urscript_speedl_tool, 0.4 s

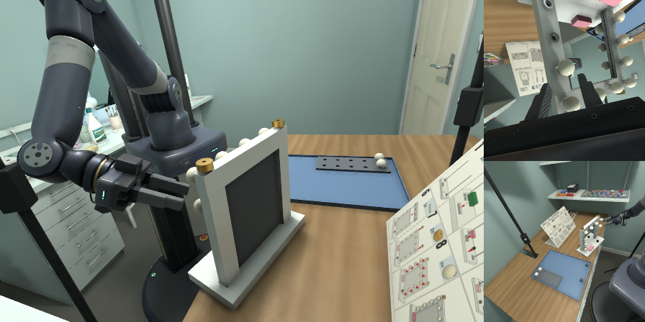R -142 234 379, 91 42 -2, -2 8 100, 44. Base. Camera 454, -5 43 90, 99 12 0

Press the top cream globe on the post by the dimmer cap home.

speedl(in_tool([-0.011, -0.040, 0.000, -0.61, 0.15, -0.30]), a=5)
rq_move(76)
set_base([0.000, 0.000, 0.000])
